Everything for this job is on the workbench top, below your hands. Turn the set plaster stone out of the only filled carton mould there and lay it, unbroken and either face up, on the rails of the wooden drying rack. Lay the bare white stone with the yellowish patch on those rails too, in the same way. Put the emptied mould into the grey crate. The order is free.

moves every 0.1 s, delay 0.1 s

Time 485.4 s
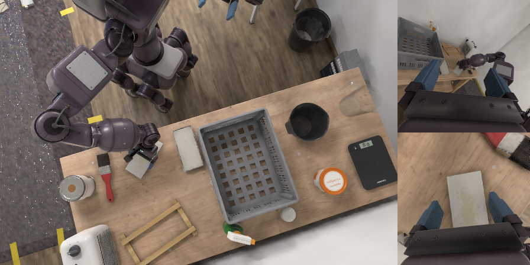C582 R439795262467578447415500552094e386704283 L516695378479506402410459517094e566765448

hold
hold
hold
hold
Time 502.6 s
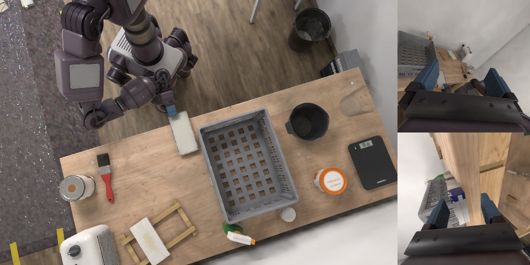C582 R473804315528529408491596527062e392769307 L516665378479507402410459517094e552733466

R499497494484501496492e493511513
R500497496485500496492e494511513
R500498497488500497492e494508511
R500498498492500498500
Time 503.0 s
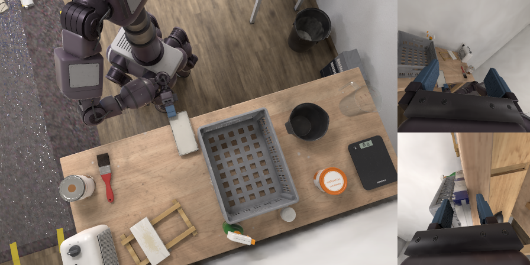C582 R472802313529505404498600505046e389774313 L516665378479507402410459517094e552733466

R500499499496500499500e498503504
hold
R500500500
R500499500500500500492
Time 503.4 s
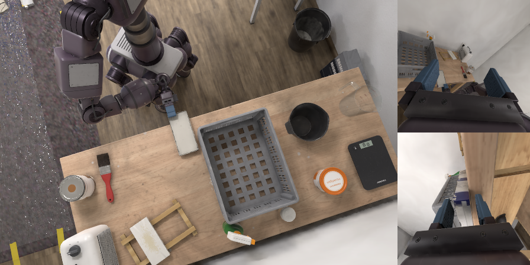C582 R472802313528500404499600500046e388775315 L516665378479507402410459517094e552733466

hold
R500500500500500500492
hold
R500500500500500500492
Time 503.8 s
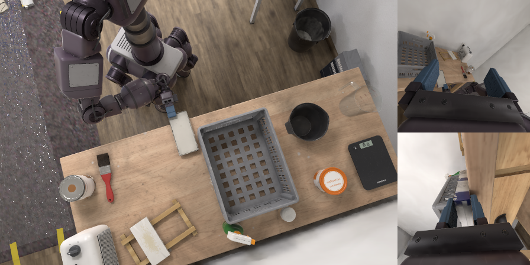C582 R472802313528500404499600500030e388775315 L516665378479507402410459517094e552733466

hold
hold
hold
R498493499499499503492e493499502
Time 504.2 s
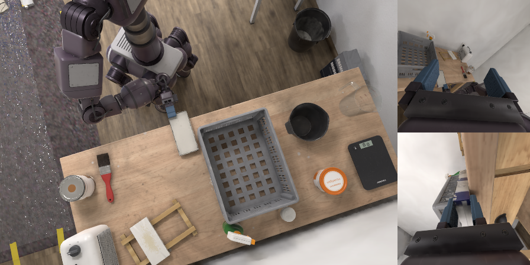C582 R472802313529500404500600500027e388775315 L516665378479507402410459517094e552733466

R495486498497498506500e485498503
R493481497495499509500e482497503
R492481496494500511500e484498504
R492482496493500513500e484498505
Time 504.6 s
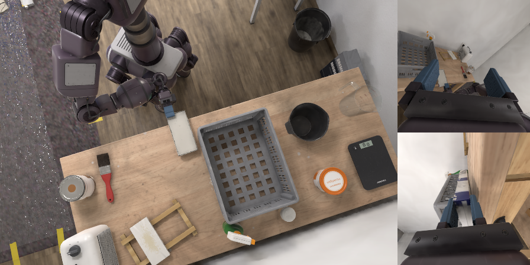C582 R470797312530500405488599497027e383775316 L516665378479507402410459517094e552733466

R492484496493500514500e484499505
R492485497493500515500e485499506
R491485497493500515500e486498505
R492485497493500513500e489495500
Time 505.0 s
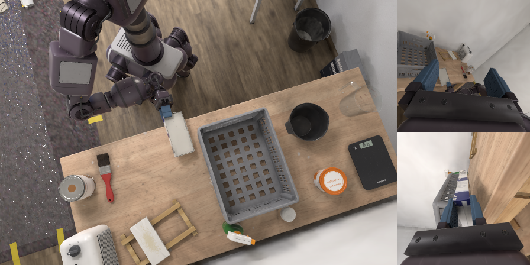C582 R467790310531500405466594489027e376774318 L516665378479507402410459517094e552733466

R493487497493501512500
R495490497494501509500e495495497
R497493498495500508500e493499503
R498496499494500515500e494502505
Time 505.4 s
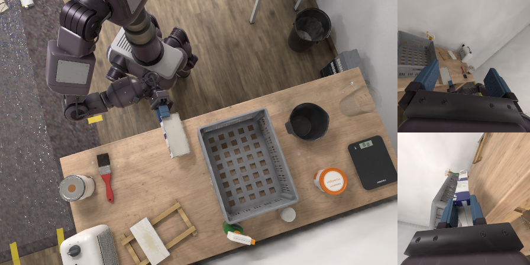C582 R464786308530498405451585483027e372772317 L516665378479507402410459517094e552733466

R499498500491501524500e500500499
R500499501488501532500e502498497
R501499500486501536500e500500501
R500499500485501540500
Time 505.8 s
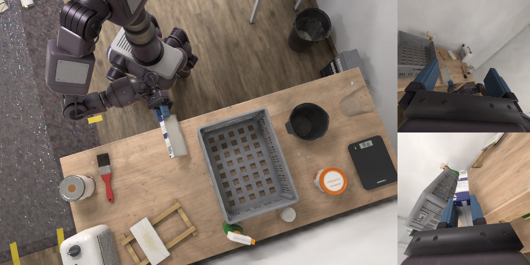C582 R464785308531499405422557474027e371772317 L516665378479507402410459517094e552733466

R500499500484501542500e499501501
R500498500484501542500
R499499500485502540500e502498497
R500498500487502535500e499501502
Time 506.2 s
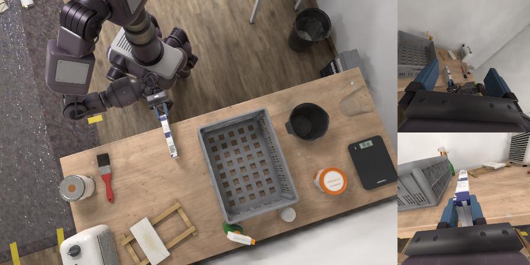C582 R464785308531497405405495469027e371772317 L516665378479507402410459517094e552733466

R500500500489501530500
R500502500491501525500
R501503500492501521500
R500505500492501519500
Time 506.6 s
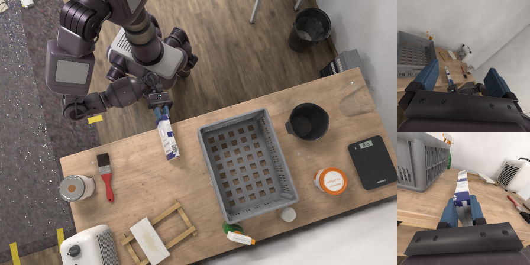C582 R464786308530497405416452474027e372771317 L516665378479507402410459517094e552733466

R500505500492500518500e498503504
R500504500493500518500e495506510
R499506500493501518500
R499507500494502518500
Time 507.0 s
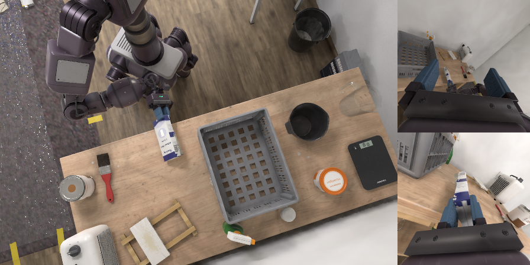C582 R464788308532496405432429480027e371772318 L516665378479507402410459517094e552733466

R499508499494502518500
R499509499494503519500
R499510499495503519500
R499511500495503519500
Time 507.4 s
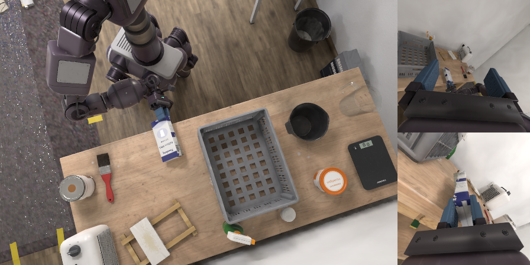C582 R464791308532494406453412490027e372772317 L516665378479507402410459517094e552733466

R499512500494503518500
R499512500494503518500
R499512499493503518500
R499513499493504518500
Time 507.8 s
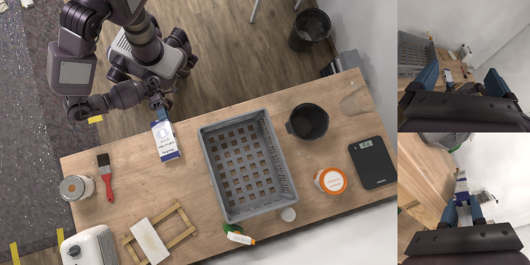C582 R464796308532492406478402501027e374772316 L516665378479507402410459517094e552733466

R499513500492504516500
R499509500493503509500
R499505501494501502500
R500503501494501499500
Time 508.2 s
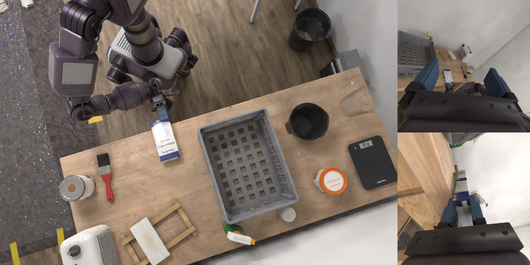C582 R464801308531487406496401512027e377774317 L516665378479507402410459517094e552733466

R500502501493500498500
R500502501494500498500
R499502502495500498500e499505507
R497503508e494508514
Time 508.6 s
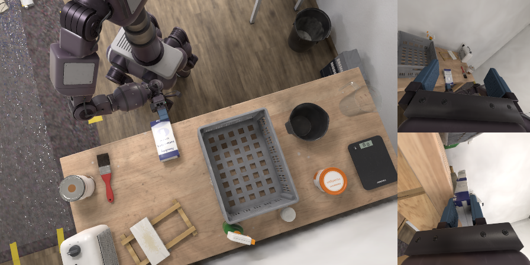C582 R464802309530479407494402520027e378775318 L516665378479507402410459517094e552733466

R495504515e492508516
R494504518e491509519
R495504516e490510521
R497503510e493506515
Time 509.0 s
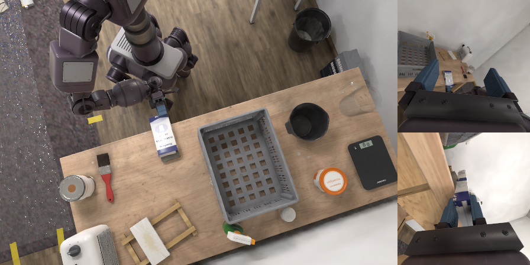C582 R462804315530477407493403522027e375778324 L516665378479507402410459517094e552733466

Re497502505
hold
hold
R500489500501500501507
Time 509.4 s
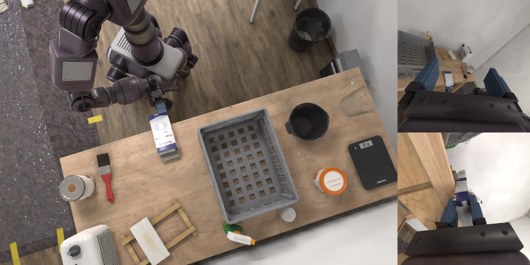C582 R461804316530477407493403522027e374780328 L516665378479507402410459517094e552733466

R500476500501500500500
R502463496502499498500
R505456490503497495500
R510456481505495491500e498482477
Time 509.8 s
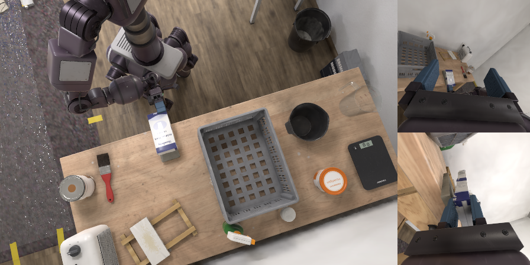C582 R462793315531479407491402519027e372778326 L516665378479506402410459517094e552733466

R514460473507493488500e501480473
R516463469509492486500e501479474
R516464469509492486500
R516463469509492486500
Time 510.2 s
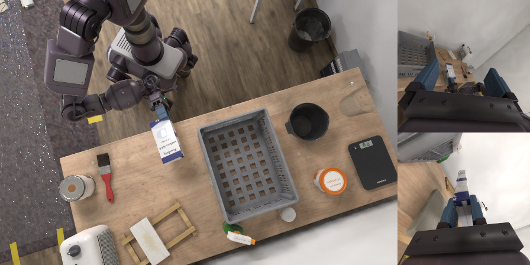C582 R468776304537484408473404506027e371770316 L516665378479507402410459517094e552733466

R515464470509492486500
R515464470510491485500
R516463469510491485500
R517464470509492486500
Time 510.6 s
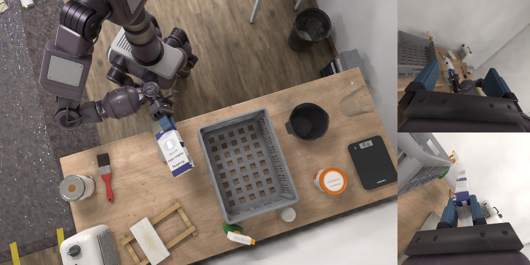C582 R475761290545489411453413488027e371761306 L516665378479506402410459517094e552733466

R519466471510492487500
R523470472511492487500
R529475473512492488500
R536482476513492490500
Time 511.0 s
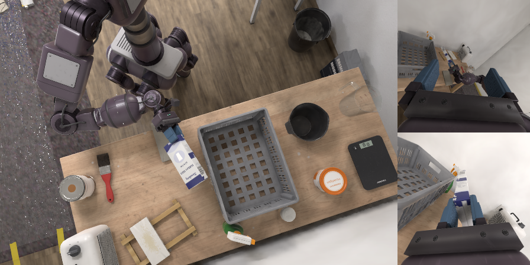C582 R482748279552492415441425471027e374752299 L516665378479506402410459517094e552733466

R542487479514492491500
R547493482515492492500
R551497483515492493500
R553499484516492493500
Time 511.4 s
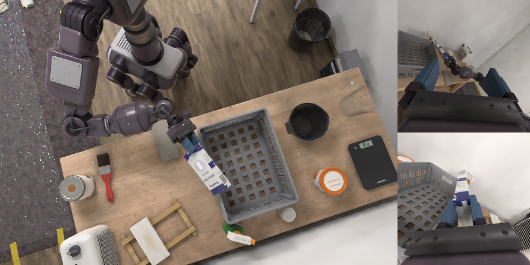C582 R503742269562503421436444448027e387752295 L516665378479507402410459517094e552733466

R553499485516492494500e544502495
R553499485516491494500e544501497
R553500485516491494500
R552502485516492494500
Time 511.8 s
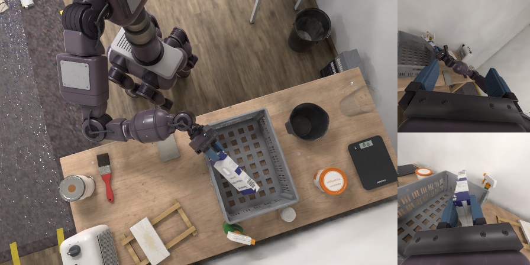C582 R525741263572514432439465429027e405752292 L516665378479507402410459517094e552733466

R551505485516494496500
R545513486517496500500
R537521487518497503500e537489501
R527530488517499507500e531491502
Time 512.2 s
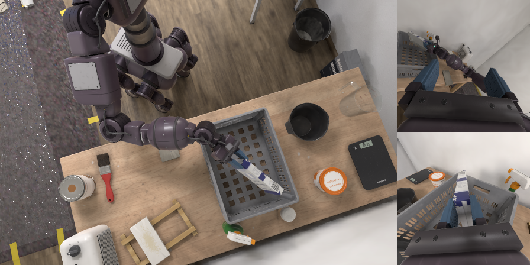C582 R546745257577527442444486419027e423748292 L516665378479507402410459517094e552733466

R519534490516501510500e527490501
R515536491515502512500e526490502
R511534493514502513500e525491503
R504529498513501513500
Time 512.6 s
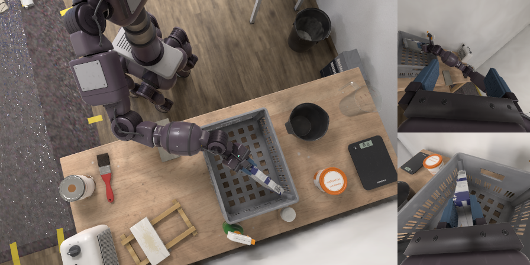C582 R554758252571550450444497417027e435744293 L516665378479507402410459517094e552733466

R496524503511501513500
R491519505510501513507
R489523507510500514500
R489524507510500515500
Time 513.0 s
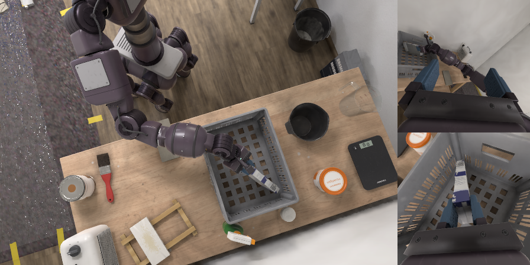C582 R552767254560569458443500418028e440741293 L516665378479506402410459517094e552733466

R489521508510500514500
R488519508510500514500
R488519509510500515500
R488518508510500514500
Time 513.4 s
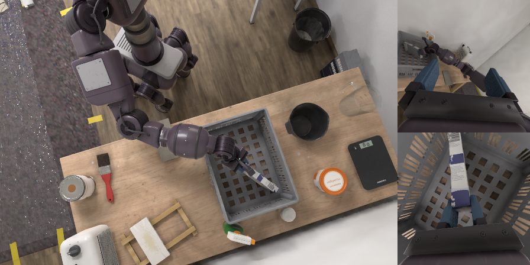C582 R547775257545584469443500418028e442740293 L516665378479506402410459517094e552733466

R488517509510500514500
R487517509510500514500
R488517509510500514500
R488518508509500514500
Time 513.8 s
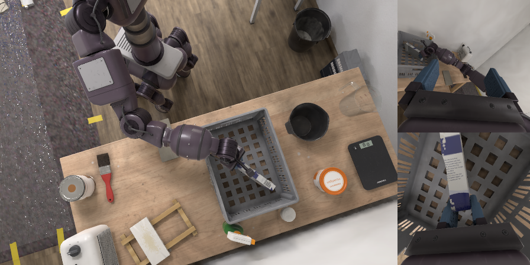C582 R542782261528594481443500418028e445739294 L516665378479506402410459517094e552733466

R490514507508500512500
R492514506506500509500
R494513504505500506500
R497509502
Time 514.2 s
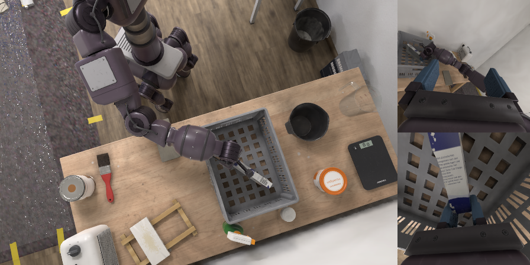C582 R538788264513599490443500418028e449739296 L516665378479507402410459517094e552733466

R499504500501500502500
hold
R499503500
R499503500501500500537
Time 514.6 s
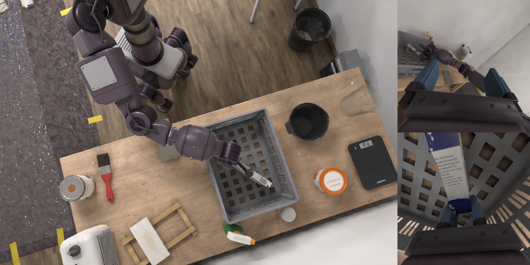C582 R537789264512599491443499418028e450739296 L516665378479506402410459517094e552733466

hold
hold
hold
hold
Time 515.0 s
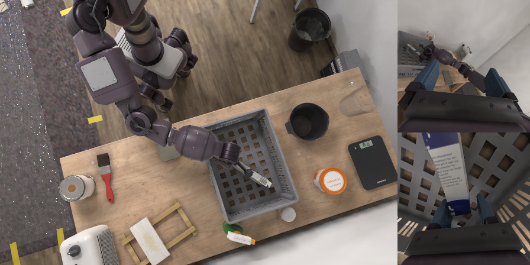C582 R537790264512599492443500418059e450739296 L516665378479507402410459517094e552733466

hold
hold
hold
R500489500
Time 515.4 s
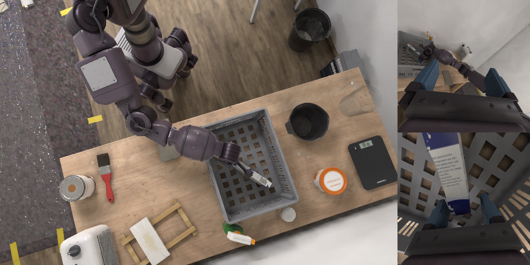C582 R537789264512599492443500418065e450739296 L516665378479507402410459517094e552733466

R500477500499500500504
R501464499497500497500
R502459500495500494511
R502460498493500490500
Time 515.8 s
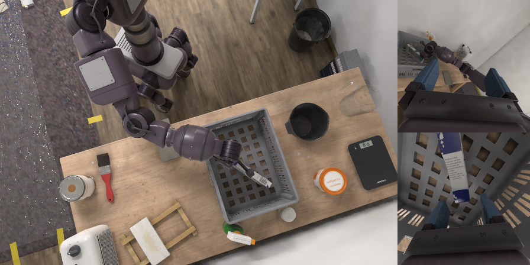C582 R537778264514598489443499418065e448736294 L516665378479506402410459517094e552733466

R503467498491500486514
R503471498489500485500
R502471499489500485508
R502469499489500485500
